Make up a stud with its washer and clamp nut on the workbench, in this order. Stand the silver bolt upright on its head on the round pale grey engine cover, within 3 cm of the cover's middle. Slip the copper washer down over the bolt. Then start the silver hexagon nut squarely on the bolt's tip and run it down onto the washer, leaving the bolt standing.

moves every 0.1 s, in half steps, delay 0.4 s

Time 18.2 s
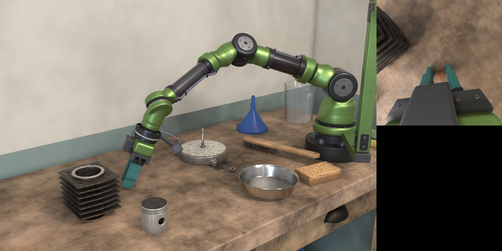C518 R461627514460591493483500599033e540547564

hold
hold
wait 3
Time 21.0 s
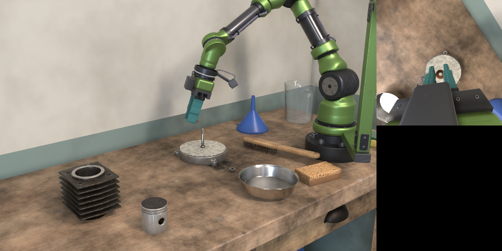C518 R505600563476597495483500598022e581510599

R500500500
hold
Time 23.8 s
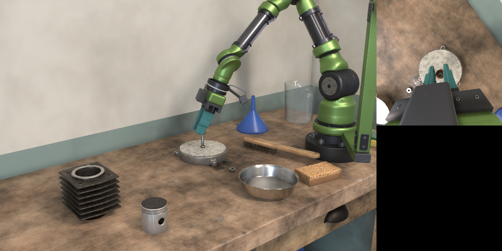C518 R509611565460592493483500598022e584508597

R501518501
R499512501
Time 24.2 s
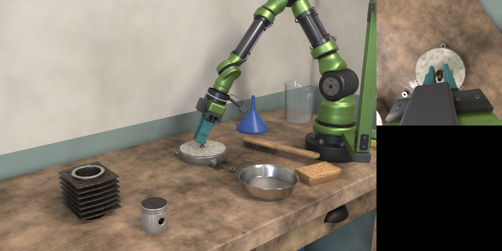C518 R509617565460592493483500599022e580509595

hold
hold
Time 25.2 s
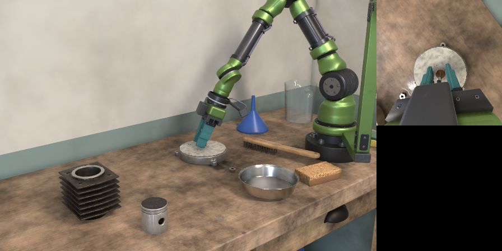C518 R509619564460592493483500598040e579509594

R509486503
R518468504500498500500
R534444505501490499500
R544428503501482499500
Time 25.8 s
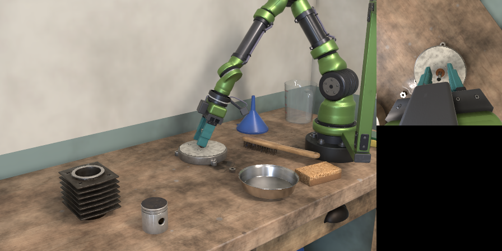C518 R511615565460591493482500598040e583508595

R522476474500488497500e530472440
R521478476501488499500e532470414
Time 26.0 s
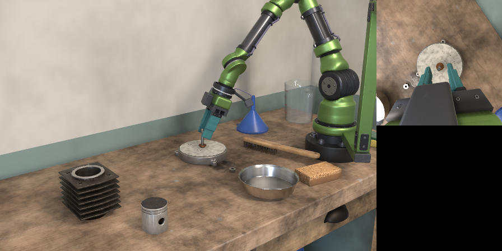C518 R516607565461592491476499597040e592505597

R519478474501486499500e532474400
R520486450501482499500e524484415
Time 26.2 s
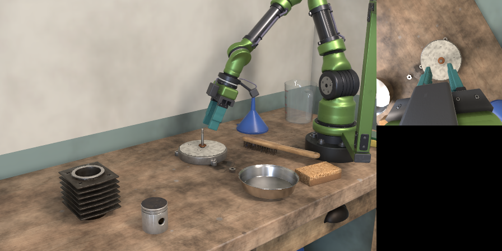C518 R519603563463592489471500596040e597502594

R527498415499474499500e510494446
R531522402500468497500
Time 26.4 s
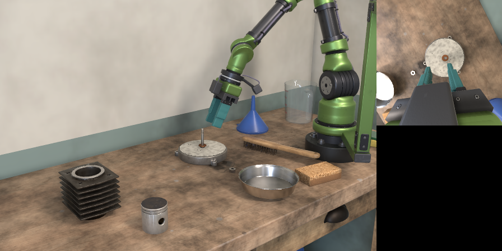C518 R521601561464592488466499594040e601499584

R528548407501468496500
R521572426500468497500
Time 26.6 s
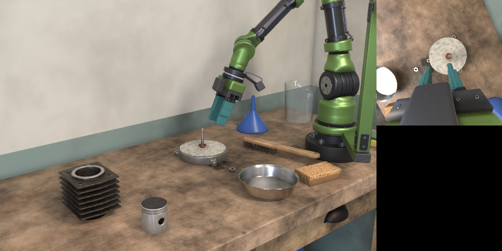C518 R523599556465593486460499592040e603497574

R516586449500468497500
R512576470500470497500
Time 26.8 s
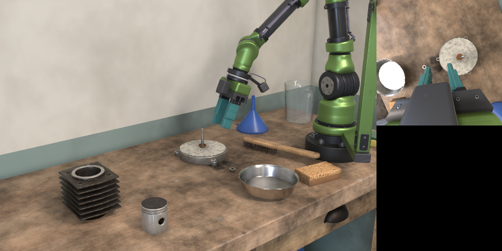C518 R527601545468593482450499586040e602497573

R508554486501474499500
R503528497501484499500
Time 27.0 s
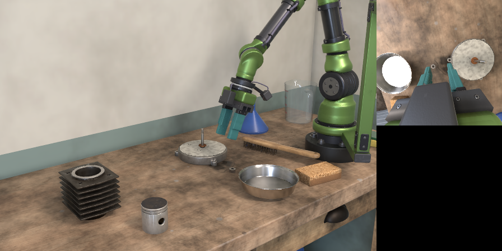C518 R529609537471593479440499580040e593500577

R500510500
hold
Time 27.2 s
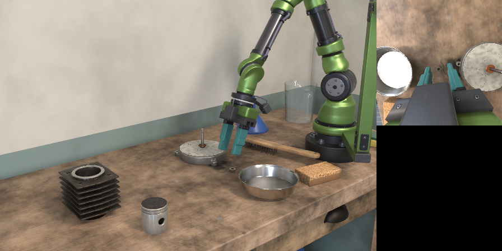C518 R530617533475594476431500572040e583503578

hold
R500504500500498500494
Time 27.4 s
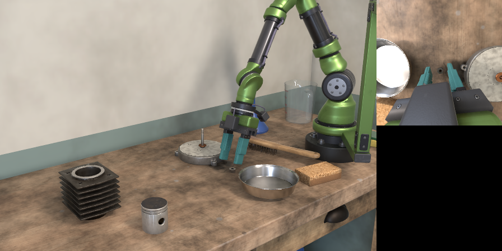C518 R531621533477594475426500567040e579505578

R500510497
R500516497500496500500
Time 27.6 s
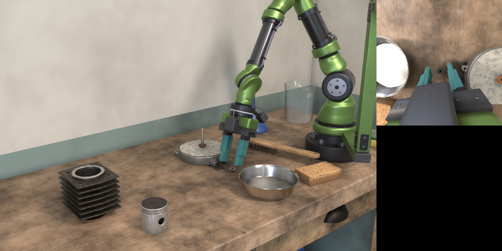C518 R531621533477594475426500567040e579505578

R500522500500496500500
R500520500499496501500
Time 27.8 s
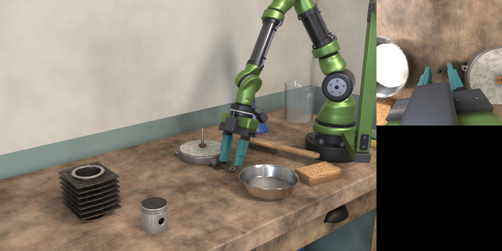C518 R531622533477594475426500567040e579505578

R500514500
R500506500500498500500
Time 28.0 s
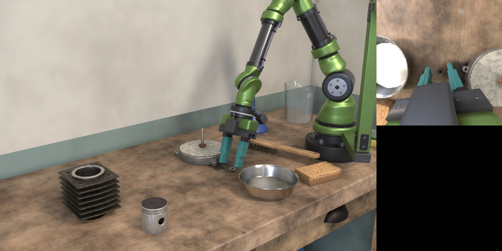C518 R531623533478594475425500566034e577506578

R501502501
hold
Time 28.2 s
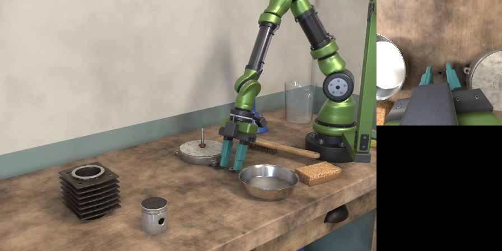C518 R531626533478594474424500565034e575507577

R500500500
R500500500500500500466
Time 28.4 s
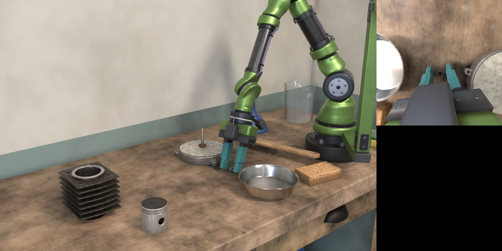C518 R531627533478594474423500564034e574507577

R500500500
hold
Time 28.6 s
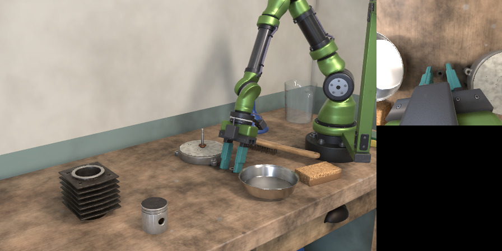C518 R531627533478594474423500564034e574507577

hold
hold
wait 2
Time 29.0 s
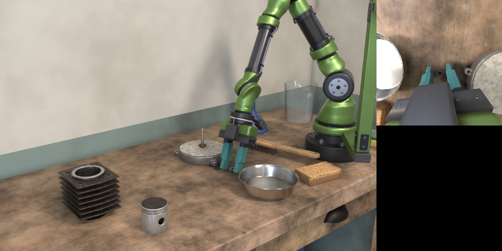C518 R531627533478594474423500564034e574507577

hold
R497486503500512500500
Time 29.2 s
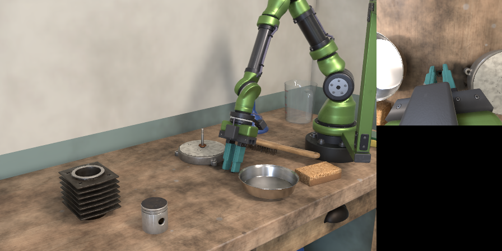C518 R531627533478594474423500564017e574507577

R490468510500524500500
R479450524500532500500e544480512
R465436542500536500500e551480522
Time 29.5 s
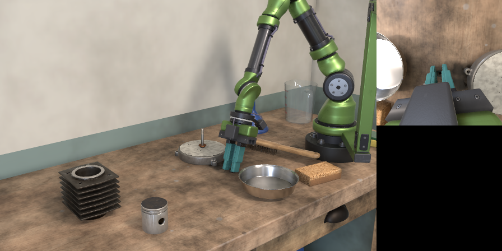C518 R531627533478594474423500564016e574507577

R454432553500538500500
R450434560500536500500
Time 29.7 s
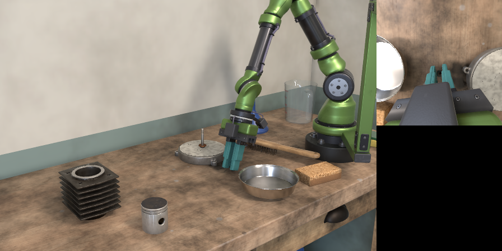C518 R530623534476594476429500571016e578505576

R446440565500532500500
R445446569501528499500
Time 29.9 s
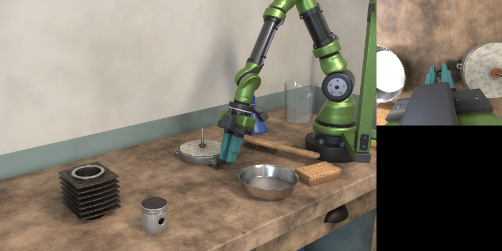C518 R526616538472594479440500580016e584503578

R446460570507516487500
R452476567511504474500
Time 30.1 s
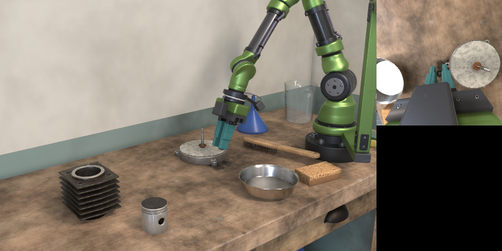C518 R521609545470594483451500587016e588501579

R470500549512500470500
R488516527512500473500
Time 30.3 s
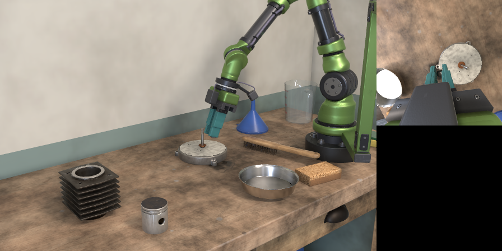C518 R515603552469594487461500592016e590501581

R497516511508500483500
R500506503504500493500
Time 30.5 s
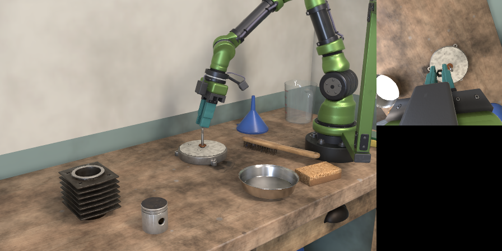C518 R509600560478597491463500593016e585503584

hold
hold
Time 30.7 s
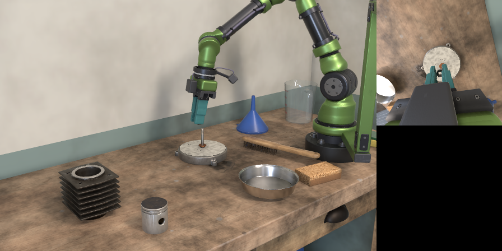C518 R508601563488599495463500593016e579506586

hold
R504508501
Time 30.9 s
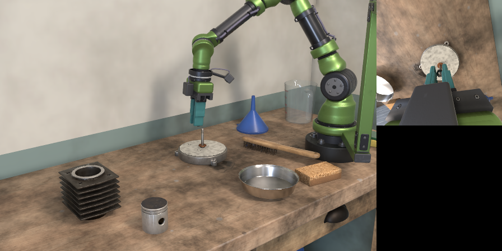C518 R508602563492600497463500593016e578507586

R507514501
R509512503
R506508503
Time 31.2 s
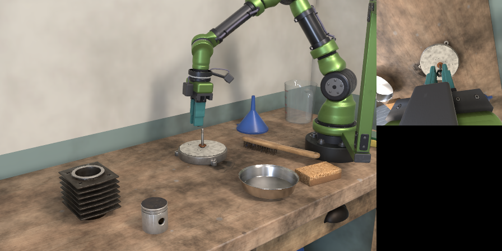C518 R508602563492600497463500593016e577507586

R506504503
R506504503
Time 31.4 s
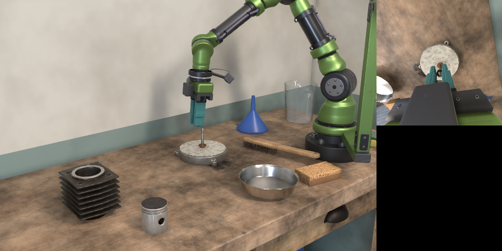C518 R508603564492600497463500593016e577507586

R504504501499500501500
R504504501497500506500
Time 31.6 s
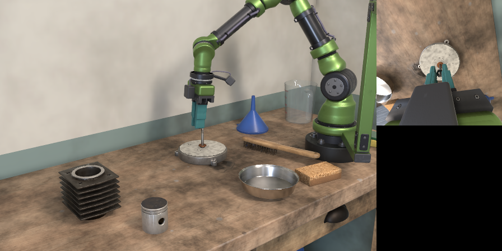C518 R509604564491600497463500593016e578507586

R503500500495500514500
R500500500491500524500
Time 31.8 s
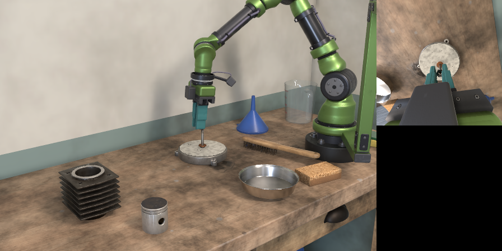C518 R510605564491600497463500593016e578507586

R499500501489500529500
R500500500488500527500
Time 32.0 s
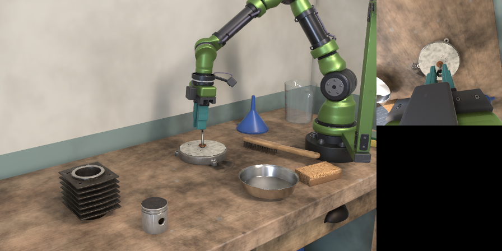C518 R510605564491599496463500593016e579507586

R501498501492500517500
hold
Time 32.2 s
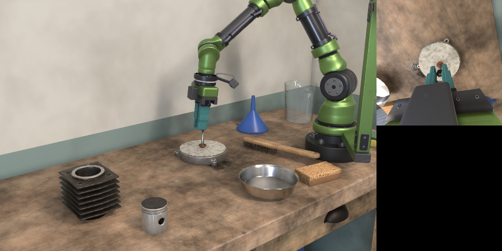C518 R510605564484598494463500593016e583505586

R500500500
hold
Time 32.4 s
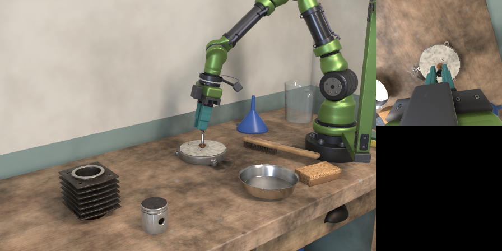C518 R510606564473596489463500593016e587503587

hold
R499504499500508500500
